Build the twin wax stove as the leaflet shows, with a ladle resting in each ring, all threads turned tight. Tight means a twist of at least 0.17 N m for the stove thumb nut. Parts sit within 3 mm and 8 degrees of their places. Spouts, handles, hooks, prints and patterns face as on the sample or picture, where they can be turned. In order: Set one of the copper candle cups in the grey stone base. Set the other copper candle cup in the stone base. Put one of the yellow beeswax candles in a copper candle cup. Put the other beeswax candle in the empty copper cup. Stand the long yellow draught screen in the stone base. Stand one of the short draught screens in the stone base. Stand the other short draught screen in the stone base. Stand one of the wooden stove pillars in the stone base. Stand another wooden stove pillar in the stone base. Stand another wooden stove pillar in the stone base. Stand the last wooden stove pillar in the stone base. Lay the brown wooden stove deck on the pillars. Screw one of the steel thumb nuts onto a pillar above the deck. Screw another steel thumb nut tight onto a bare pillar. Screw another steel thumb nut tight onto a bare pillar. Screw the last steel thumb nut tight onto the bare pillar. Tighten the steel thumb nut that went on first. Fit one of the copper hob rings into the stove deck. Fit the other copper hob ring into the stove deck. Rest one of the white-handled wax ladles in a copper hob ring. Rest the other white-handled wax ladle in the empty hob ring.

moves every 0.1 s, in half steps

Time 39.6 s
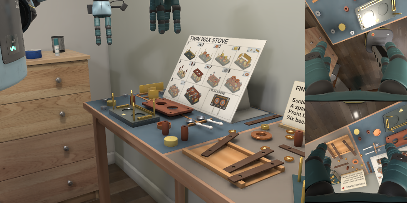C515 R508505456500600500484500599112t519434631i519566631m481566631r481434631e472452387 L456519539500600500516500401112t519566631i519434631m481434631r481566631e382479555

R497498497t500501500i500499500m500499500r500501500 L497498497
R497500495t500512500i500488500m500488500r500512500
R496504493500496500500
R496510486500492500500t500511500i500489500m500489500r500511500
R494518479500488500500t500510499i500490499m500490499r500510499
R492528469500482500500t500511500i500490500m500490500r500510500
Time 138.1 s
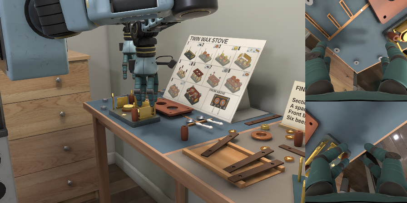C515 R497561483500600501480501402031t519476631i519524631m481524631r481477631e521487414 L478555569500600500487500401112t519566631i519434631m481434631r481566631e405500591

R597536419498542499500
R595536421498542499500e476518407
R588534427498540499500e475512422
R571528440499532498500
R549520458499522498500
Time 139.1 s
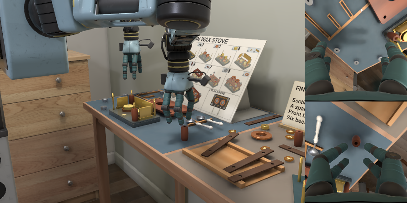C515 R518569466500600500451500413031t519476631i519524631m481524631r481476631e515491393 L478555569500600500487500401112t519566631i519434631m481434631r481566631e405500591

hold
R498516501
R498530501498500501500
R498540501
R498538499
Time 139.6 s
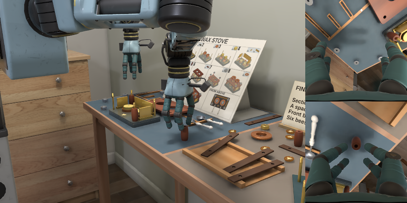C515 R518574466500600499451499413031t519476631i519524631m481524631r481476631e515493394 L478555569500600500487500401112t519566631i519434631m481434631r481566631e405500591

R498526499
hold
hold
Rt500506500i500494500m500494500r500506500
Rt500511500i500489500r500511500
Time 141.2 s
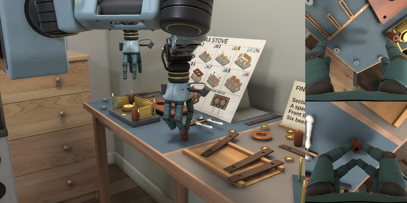C515 R518576466500600499450499413014t519486631i519516631m481507627r481495627e516494395 L478555569500600500487500401112t519566631i519434631m481434631r481566631e405500591

R498474499
R500448500
R500430500
R498432499
R498446499
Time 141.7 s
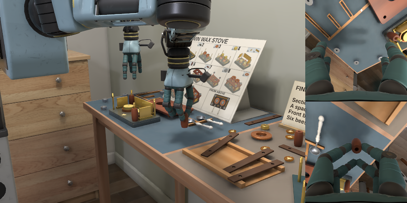C515 R518565466500600500450500413014t519486631i519516631m481507628r481495627e515491393 L478555569500600500487500401112t519566631i519434631m481434631r481566631e405500591

R498468499
hold
hold
hold
hold
B504500500
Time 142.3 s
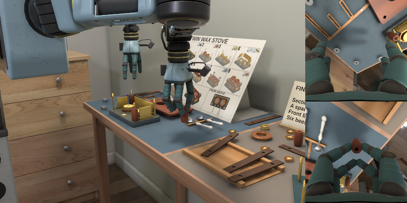C515 R518562466500600500450499413014t519486631i519516631m481507628r481495627e514490392 L478555569500600500487500401112t519566631i519434631m481434631r481566631e405500591

B514500500
B527500500
B535500500
B534500500
B524500500
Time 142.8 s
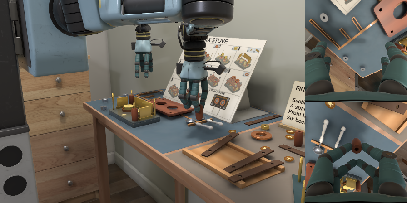C515 R531563475499600499451499413014t519486631i519516631m481507628r481495627e525490399 L492556577499600500487500401112t519566631i519434631m481434631r481566631e416500597

B511500500
hold
hold
hold
hold
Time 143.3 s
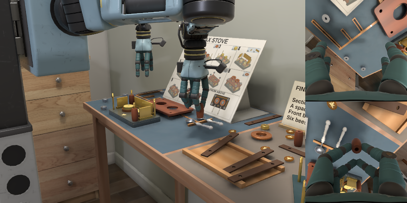C515 R530562474500600500450500413014t519486631i519516631m481507628r481495627e527490400 L490554577500600501487501401112t519566631i519434631m481434631r481566631e418500599

hold
hold
hold
R490486501500498500500
R482478511500494500500
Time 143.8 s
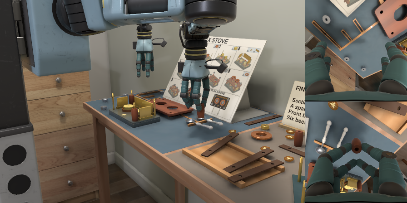C515 R530562474500600499451499413014t519486631i519516631m481507628r481495627e527490400 L491555577500600500487500401112t519566631i519434631m481434631r481566631e418500599

R457474532500484500500
R429478552500474500500
R406480566500466500500
R393482573500462500500
R390482576500462500500e527480611
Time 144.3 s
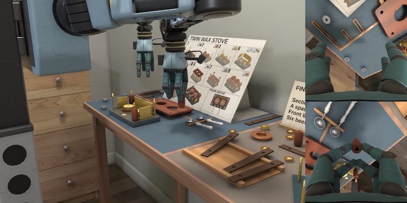C515 R517557485500600499467499406014t519486631i519516631m481507628r481495627e532488412 L491555577500600500487500401112t519566631i519434631m481434631r481566631e418500599

R390482578502462499500e519480621
R390482578502460501500e510480626
R388484579502460501500
R388484577501460502500
R388484577501462502500
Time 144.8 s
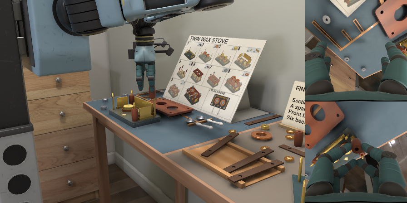C515 R494554501501600499495499400014t519486631i519516631m481507628r481495627e534484438 L491555577500600500487500401112t519566631i519434631m481434631r481566631e418500599

R390482576501460502500
R390482578502460501500
R390482578502460501500
R390484576502462501500
R393488573502462501500
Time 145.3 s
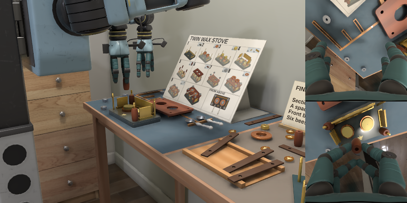C515 R472551518501600499523499403014t519486631i519516631m481507628r481495627e525483465 L491555578500600500487500401112t519566631i519434631m481434631r481566631e418500599

R400496568502464501500
R428510550502474501500
R458524530502484501500
R484524510
hold
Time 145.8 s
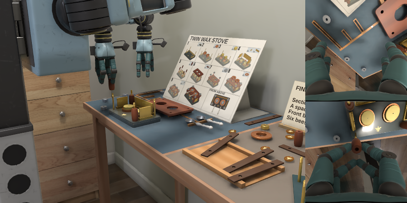C515 R458553528501600499540499408014t519486631i519516631m481507628r481495627e515485479 L491555578500600500487500401112t519566631i519434631m481434631r481566631e418500599

R499504498
hold
hold
R500508500
R502516501
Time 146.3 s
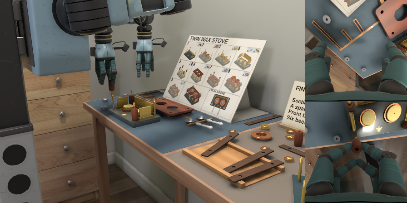C515 R458554528500600500540500408014t519486631i519516631m481507628r481495627e515486479 L491555578500600500487500401112t519566631i519434631m481434631r481566631e418500599

R502524501
R500530500t500512496i500477490
R500542500
R499556498
R499564498
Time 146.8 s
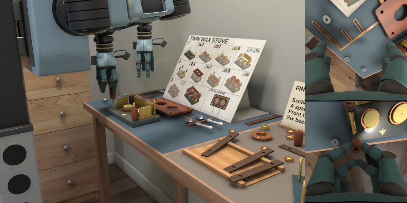C515 R458563528500600500540500408014t519485631i519516631m481507628r481495627e514489480 L491555577500600500487500401112t519566631i519434631m481434631r481566631e418500599

R499564498
R499552498
R499536498
R498520499
hold
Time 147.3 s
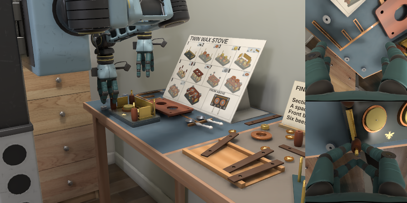C515 R458572529500600500540500408014t519485631i519516631m481507628r481495627e513494481 L491555578500600500487500401112t519566631i519434631m481434631r481566631e418500599

hold
hold
R499498498t500510496i500483493m500493497r500507497 L496498499500498500500
Rt500503499i500494498m500498499r500502499 L492496500500496500500
R499496498t500499500i500501500m500501500r500499500 L492496500
R499492496t500497500i500503500m500503500r500497500
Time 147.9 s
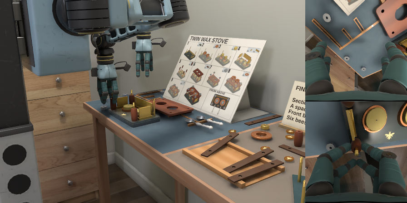C515 R458571529500600500540500408017t519484631i519517631m481508628r481494628e513494481 L490555578500600500489500401112t519566631i519434631m481434631r481566631e417500599

R499480496t500495500i500505500m500505500r500495500 L498498499500498500500
R503462495t500494500i500506500m500509502r500490502
R514434490500504500500t500496500i500504500m500510503r500489503
R532416479501510502500t500496500i500504500m500511503r500487503
R563426463500518500500m500509502r500490502
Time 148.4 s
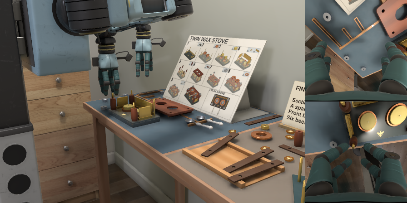C515 R461561527500600500537500407030t519477631i519523631m481519631r481481630e516490478 L490555578500600500490500401112t519566631i519434631m481434631r481566631e417500599

R589450446500524500500
R609480434500528500500
R616498430500532500500
R618510430498532501500e555492384
R618512430498534501500r500499500
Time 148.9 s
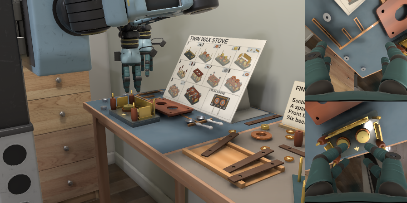C515 R483557514499600501517501401032t519476631i519524631m481523631r481477631e529486458 L490555578500600500490500401112t519566631i519434631m481434631r481566631e417500599

R618514430498532499500
R618514430499532498500
R620514429499532498500
R620512429498534501500
R620512427498534501500
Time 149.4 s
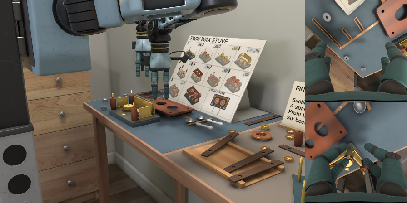C515 R508560500499600501493501400032t519476631i519524631m481523631r481476631e534486433 L490555578500600500490500401112t519566631i519434631m481434631r481566631e417500599

R620514427498534499500
R620514429499532498500
R618514430499532498500
R618514430499532498500e483508428
R618514430498532499500e483502442
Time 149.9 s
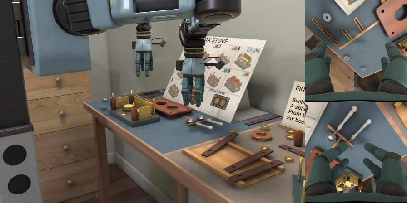C515 R533563486499600501471501404032t519476631i519524631m481523631r481476631e532489413 L490555578500600500490500401112t519566631i519434631m481434631r481566631e417500599

R618512430498532499500
R618512430498534499500
R619510432499534498500
R618512430499534498500
R618512430499532498500
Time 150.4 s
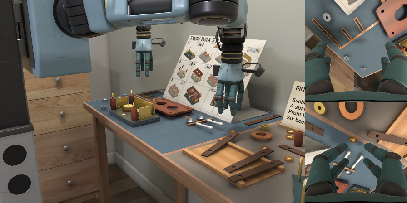C515 R555565474499600501451500413032t519476631i519524631m481523631r481476631e529490404 L490555578500600500490500401112t519566631i519434631m481434631r481566631e417500599

R618514430499532498500
R619512432499532498500
R619512432499532498500e509504520
R617512434499532498500
R609512436499530498500
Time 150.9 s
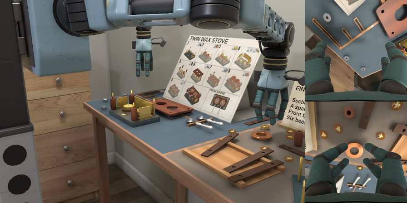C515 R583568458499600501431500428032t519476631i519524631m481523631r481476631e530492405 L490555578500600500490500401112t519566631i519434631m481434631r481566631e417500599

R588510448499524496500
R563506463497518497500
R534502481
hold
hold
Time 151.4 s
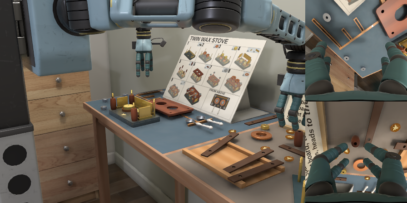C515 R593569452500600500424500435032t519476631i519524631m481523631r481476631e532494410 L490555578500600500490500401112t519566631i519434631m481434631r481566631e417500599

hold
hold
R498514501
R498528501
R498538501
R498536501
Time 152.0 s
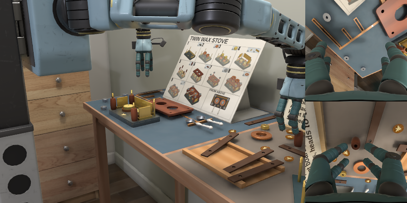C515 R593572452500600500424500435032t519476631i519524631m481523631r481476631e532495411 L490555578500600500490500401112t519566631i519434631m481434631r481566631e417500599

R498524501
hold
hold
Rt500507500i500493500m500494500r500505500
Rt500503499i500497499m500498499r500502500
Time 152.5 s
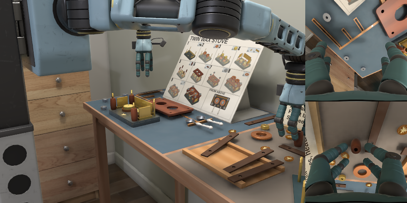C515 R593576452500600500424500435030t519477631i519524631m481523631r481477631e532497412 L490555578500600500490500401112t519566631i519434631m481434631r481566631e417500599

Rt500506498i500490497m500491497r500508498
Rt500506500i500494500m500495500r500504500
Rt500504500i500496500m500497500
Rt500498501i500502501m500498502r500503501
Rm500497501r500503501
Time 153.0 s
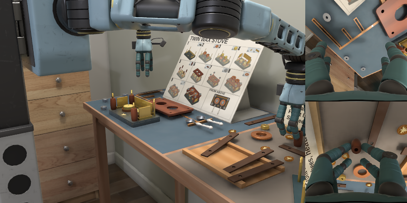C515 R593576452500600500424500435018t519483631i519518631m481516630r481482631e532497412 L490555578500600500490500401112t519566631i519434631m481434631r481566631e417500599

Ri500502500r500504501
Rt500505499i500494499m500496499r500504499
Rt500510497i500486496m500490496r500510496
Rt500505500i500495500m500499500r500501500
Rt500501500i500498500m500498500r500502500
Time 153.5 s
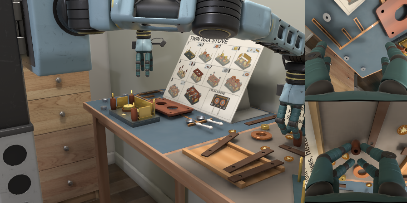C515 R593576452500600500424500435015t519484631i519515631m481509629r481490629e532497412 L490555578500600500490500401112t519566631i519434631m481434631r481566631e417500599

Rt500504498i500493497m500495498r500505498
Rt500509496i500485493m500488494r500513494
Rt500510495i500483492m500486493r500514493
Rt500511496i500483493m500488495r500512495
Rm500489495r500511495
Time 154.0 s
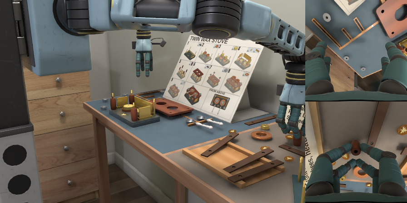C515 R593576452500600500424500435013t519485630i519514630m481506628r481494628e532497412 L490555578500600500490500401112t519566631i519434631m481434631r481566631e417500599

Rm500489495
Ri500483492r500512494
Ri500482492m500488494
hold
R496488501
R496472501
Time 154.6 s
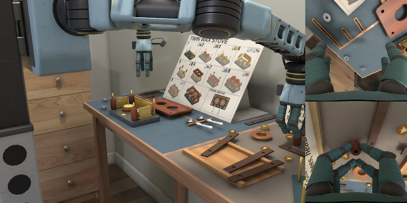C515 R593576452500600500424500435012t519485630i519514630m481505628r481494628e532497412 L490555578500600500490500401112t519566631i519434631m481434631r481566631e417500599

R482458509502488499500
R453452525500466500500
R422456541500442500500
R398462553500426500500
R387468558500416500500
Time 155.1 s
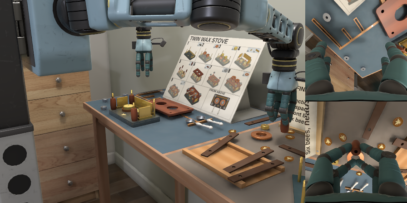C515 R584568458501600500443501418012t519485630i519514630m481505628r481494628e530493406 L490555578500600500490500401112t519566631i519434631m481434631r481566631e417500599

R384470561501412502500
R384474561501412502500e496486491
R384474561501412502500e497484497
R384474561501412502500e501484504
R383474559499412502500e506488515
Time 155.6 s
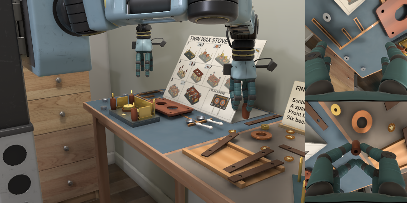C515 R563562469501600501496501400012t519485630i519514630m481505628r481494628e528490402 L490555578500600500490500401112t519566631i519434631m481434631r481566631e417500599

R384472561499412502500e510488524
R382474562499412502500e512486532
R382474562501412502500e514488538
R382474562501412502500e515482550
R384474561501412502500e517482556
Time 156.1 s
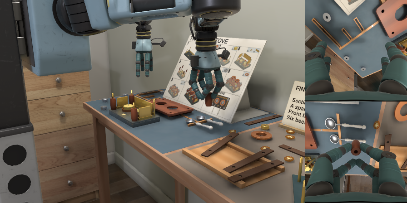C515 R537556483501600500561500420012t519485630i519514630m481505628r481494628e530487408 L490555578500600500490500401112t519566631i519434631m481434631r481566631e417500599

R384474561501412502500
R383474559501412502500
R383474559501410502500
R383476559501412502500
R387480558501416502500
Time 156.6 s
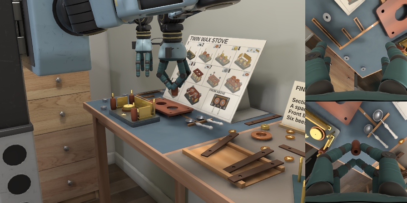C515 R515552495501600500594499466012t519485630i519514630m481505628r481494628e534483424 L490555578500600500490500401112t519566631i519434631m481434631r481566631e417500599

R407494549501432502500
R438516533501454502500
R467526515501474502500
R486522504
hold
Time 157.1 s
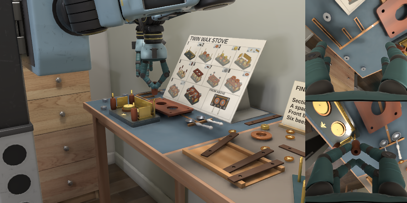C515 R501553503500600500600500505012t519485630i519514630m481505628r481494628e534484436 L490555578500600500490500401112t519566631i519434631m481434631r481566631e417500599

hold
hold
hold
R497508503e498496509
R495516505
R495524505
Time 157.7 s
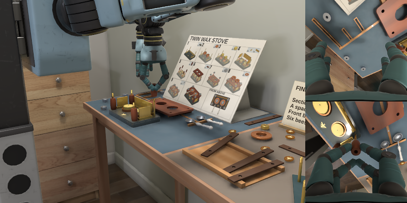C515 R500555504500600500600500505012t519485630i519514630m481505628r481494628e534484437 L490555578500600500490500401112t519566631i519434631m481434631r481566631e417500599

R497528503
R497542497
R498554494
R498564494
R498564494
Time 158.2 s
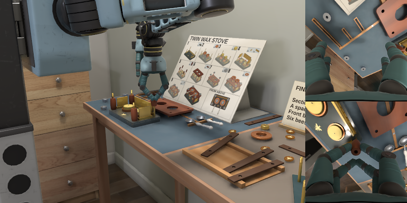C515 R500562504500600500600500505012t519485630i519514630m481505628r481494628e534488438 L490555578500600500490500401112t519566631i519434631m481434631r481566631e417500599

R498554494499500498500
R499538496
R499522496
hold
hold
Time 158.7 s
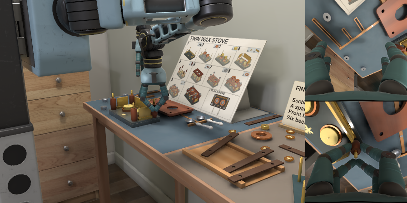C515 R500572504500600500600500505012t519485630i519514630m481505628r481494628e534492440 L490555578500600500490500401112t519566631i519434631m481434631r481566631e417500599

hold
hold
hold
R499498498t500505498i500491496m500494497r500506497 L505504486500506500500
R499496498t500499500i500501500m500501500r500501500 L513510472502516499500
Rt500498500i500502500m500502500r500498500 L527522443502532499500
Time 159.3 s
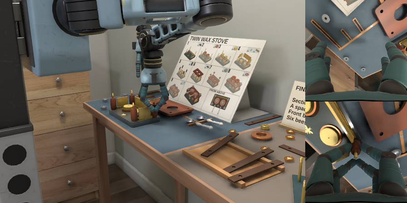C515 R500572503501600500600499505013t519485630i519514630m481506628r481494628e534492440 L491555577500600500488500401112t519566631i519434631m481434631r481566631e418500599

R499496498t500496500i500504500m500504500r500496500 L539532420500548500500
R499496498t500494500i500506500m500510501r500490501 L548540399500560500500
R499492498t500494501m500511502r500489502 L551544387500566500500
R499480498t500498501m500511502r500490502 L554546383499570498500
R499462496500502500500t500495501i500506501m500512502r500488502 L554548383499570498500
